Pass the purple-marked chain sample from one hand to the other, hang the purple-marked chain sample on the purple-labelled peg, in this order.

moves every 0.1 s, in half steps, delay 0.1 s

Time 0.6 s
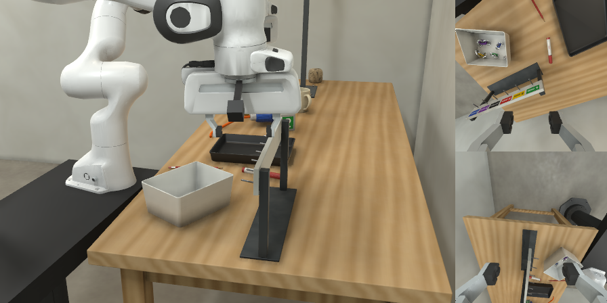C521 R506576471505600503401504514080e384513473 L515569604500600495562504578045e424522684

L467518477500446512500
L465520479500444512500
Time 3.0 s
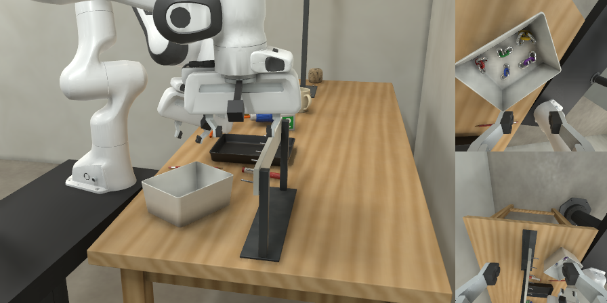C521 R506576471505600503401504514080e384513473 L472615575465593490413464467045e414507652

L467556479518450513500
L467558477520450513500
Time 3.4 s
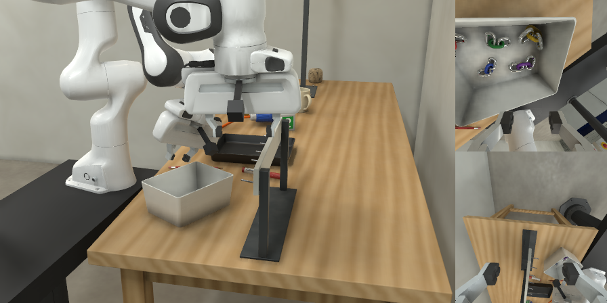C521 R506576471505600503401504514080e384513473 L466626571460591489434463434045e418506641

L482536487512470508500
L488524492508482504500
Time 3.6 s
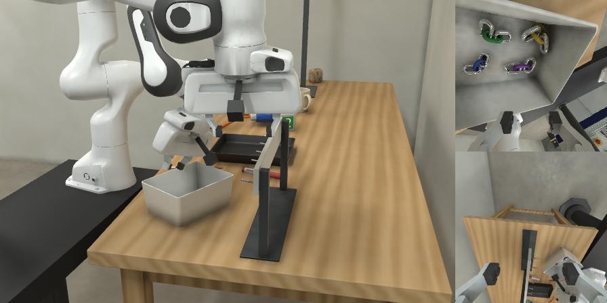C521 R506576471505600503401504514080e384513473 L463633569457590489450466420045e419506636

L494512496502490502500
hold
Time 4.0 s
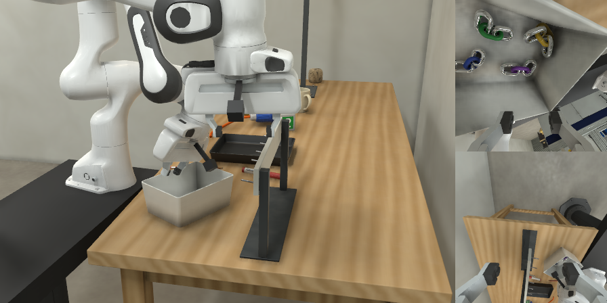C521 R506576471505600503401504514080e384513473 L461635568457589488456467416045e420507632

L500500500500500500497
L496506500496504500497
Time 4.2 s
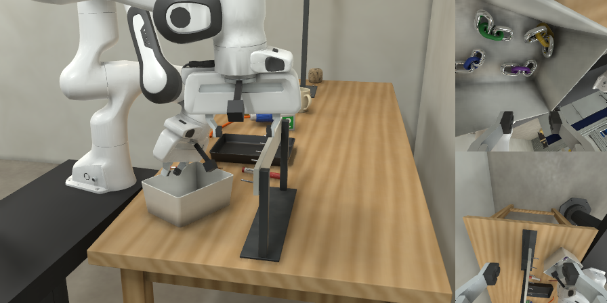C521 R506576471505600503401504514080e384513473 L461635568457589488456468416045e420507632

L492514500492508500500
L486528500486510502500
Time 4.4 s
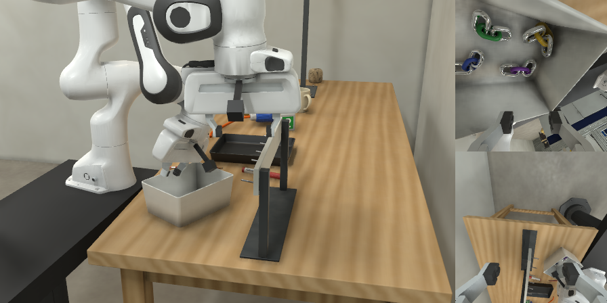C521 R506576471505600503401504514080e384513473 L461636568456589487454466418045e420507632

L480540501480516503500
L476548503478518503500
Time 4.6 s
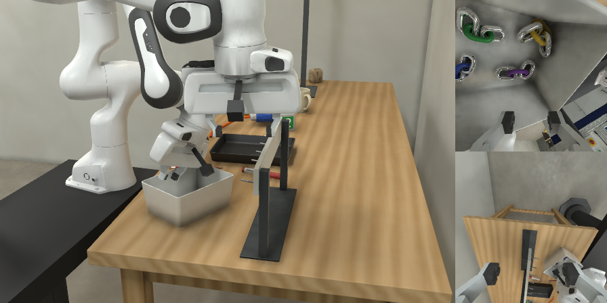C521 R506576471505600503401504514080e384513473 L459640568455588484451460423042e421507629

L478548503478518503500
L482540503482514503500
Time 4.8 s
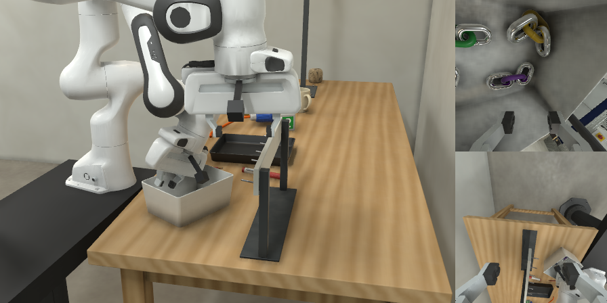C521 R506576471505600503401504514080e384513473 L457645568452586480446453430042e422508625

L488530500488508500500
L494520500494504500500
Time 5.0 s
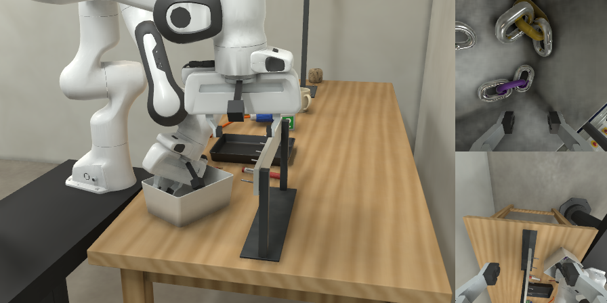C521 R506576471505600503401504514080e384513473 L455649568451584477443449436042e424509619

L498514500
L500512500
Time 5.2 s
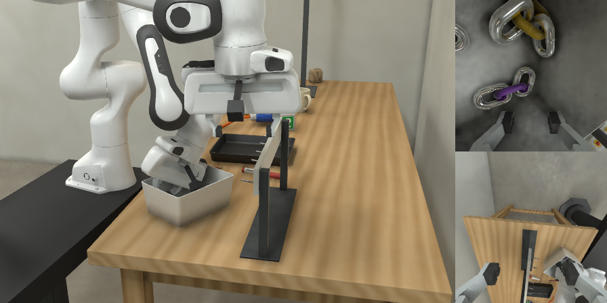C521 R506576471505600503401504514080e384513473 L454651568450583476442448438042e425510617

L500512500
L506512498502494498500
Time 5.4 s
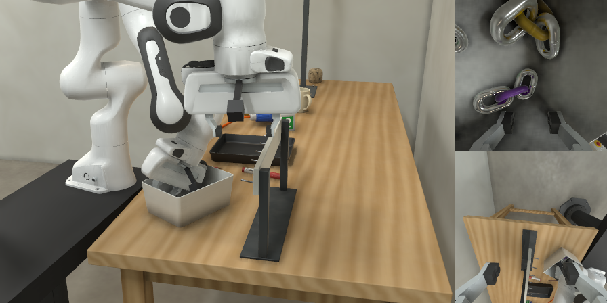C521 R506576471505600503401504514080e384513473 L454652568450583476442448438042e425511615

L510508498504488496500
L514504496506484496500
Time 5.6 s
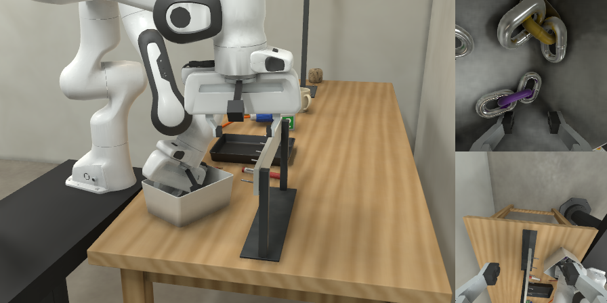C521 R506576471505600503401504514080e384513473 L455653568451584476443448436042e425511613

L514504494508482496500
L516504494508480496500
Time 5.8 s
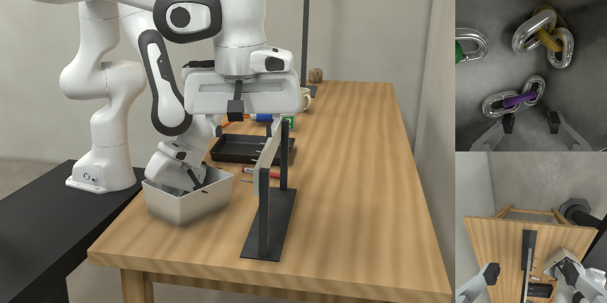C521 R506576471505600503401504514080e384513473 L457654568455585475447451430042e425511613

L514504496508480496500
L516504496508482496500
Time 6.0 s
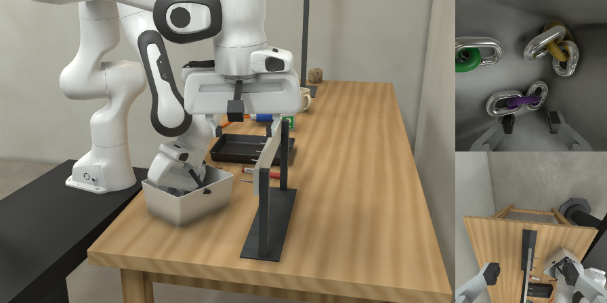C521 R506576471505600503401504514080e384513473 L458654567457587474451454426042e425512612

L516504494508482496500
L516504494508482496500
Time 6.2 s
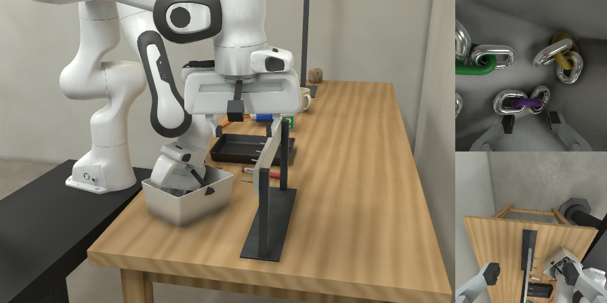C521 R506576471505600503401504514080e384513473 L459655566460588474456457422042e425512612

L514504496508482496500
L514504496508482498500
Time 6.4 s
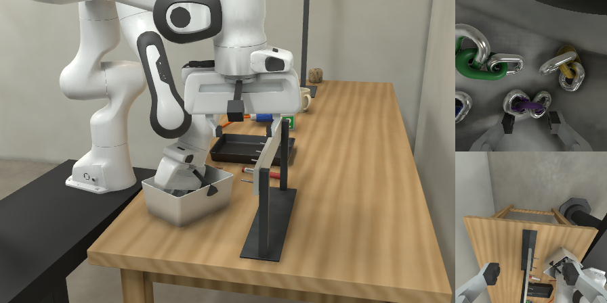C521 R506576471505600503401504514080e384513473 L462655566464590474462461416042e425512611

L516504494508482498500
L516504494510482498500
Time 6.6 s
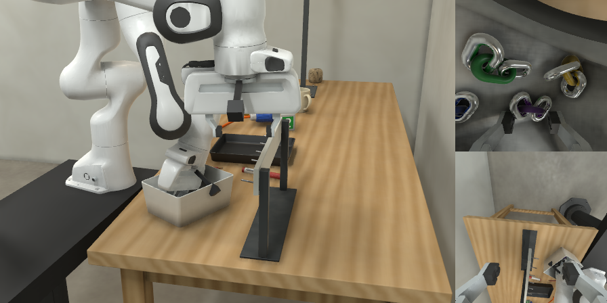C521 R506576471505600503401504514080e384513473 L463656565466591475468464413042e425512610

L514504496510482498500e494504486
L514504498508482498500
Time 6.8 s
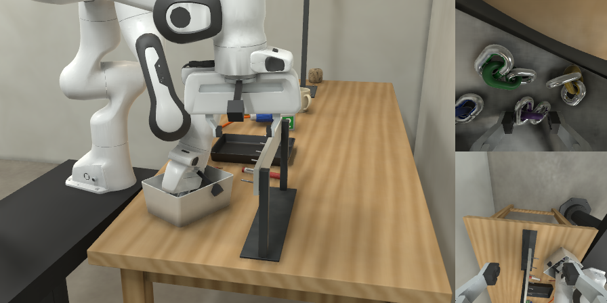C521 R506576471505600503401504514080e384513473 L464656565468592476472466410042e425513609

L512502498506486500500
L508502498504490500500
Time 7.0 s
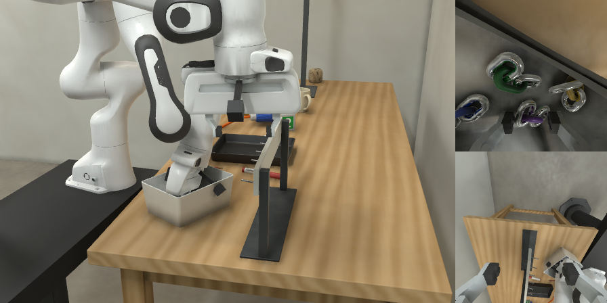C521 R506576471505600503401504514080e384513473 L466657564471593477480470407042e425513607

hold
hold
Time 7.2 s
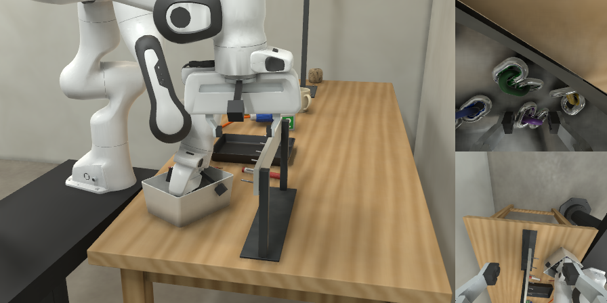C521 R506576471505600503401504514080e384513473 L467657564471593477483471406042e425514607

L500500500500502500506
L500502502502502502500
L500502504506502504500
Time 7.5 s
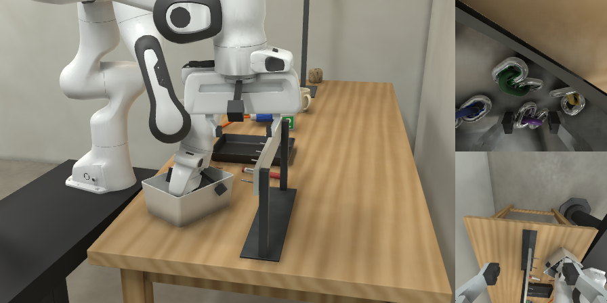C521 R506576471505600503401504514080e384513473 L467657564472593477482472406042e425514607

L498504506508502506500
L496504506508502508500
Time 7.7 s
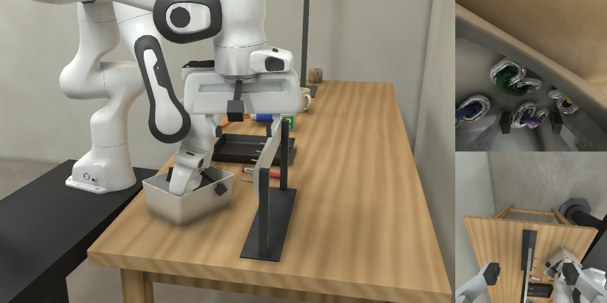C521 R506576471505600503401504514080e384513473 L467657564471593479482473405048e425514607

L496504506508502508500
L498504506508502506500
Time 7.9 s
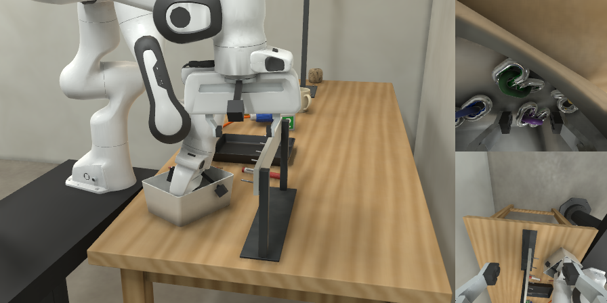C521 R506576471505600503401504514080e384513473 L467657565468593481482475405048e425514606

L496504504508502506500
L498504504508502506500
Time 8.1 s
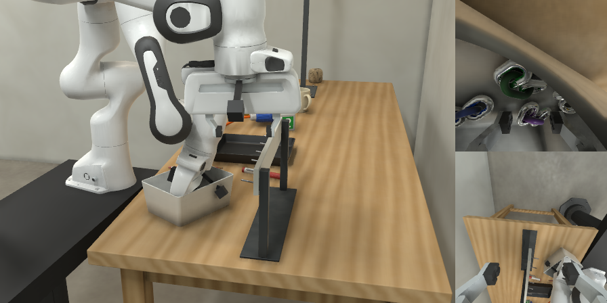C521 R506576471505600503401504514080e384513473 L467657566465592485482478404048e426514606

L498504504510502506500
L498504506510502506500
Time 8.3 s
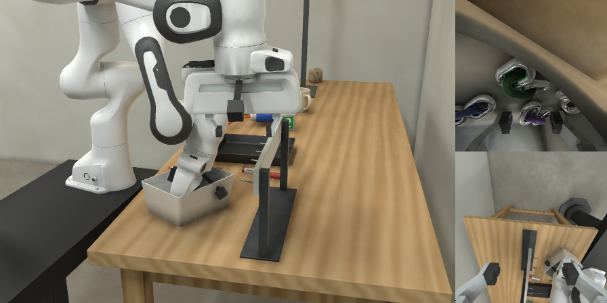C521 R506576471505600503401504514080e384513473 L467657566463592487482479404048e426514605

hold
hold
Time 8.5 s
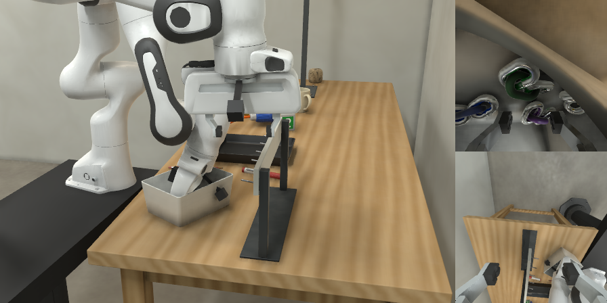C521 R506576471505600503401504514080e384513473 L466657567461592490482482403048e426515604

hold
L500502500502500500460
L500502500502500500460
L500502500502500500460
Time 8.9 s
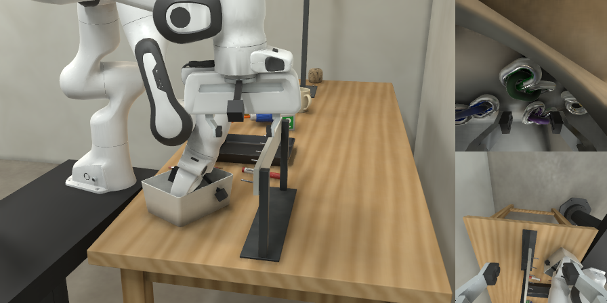C521 R506576471505600503401504514080e384513473 L466657567461592491481483403048e426515604

hold
hold
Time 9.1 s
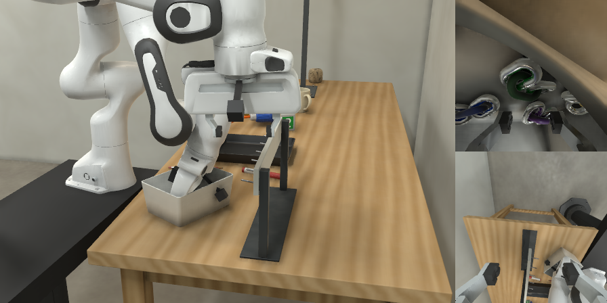C521 R506576471505600503401504514080e384513473 L466657567461592491481483403047e426515604

L500502498500500500462
hold
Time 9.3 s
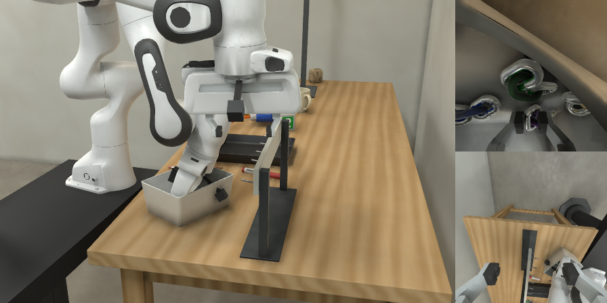C521 R506576471505600503401504514080e384513473 L466657567461592492481484403009e426515604

hold
hold
